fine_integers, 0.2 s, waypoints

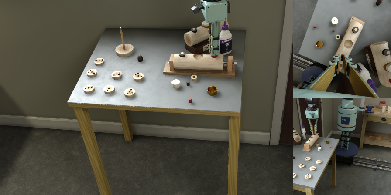R 767 -213 114, 0 0 -100, 29 -96 0, 10. Camera 636 1213 1109, 23 -72 -65, -97 -20 -12
76678,-21324,11357,31056,4647,-38,1042

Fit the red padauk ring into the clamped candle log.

76676,-21319,10157,31044,4640,-18,1045
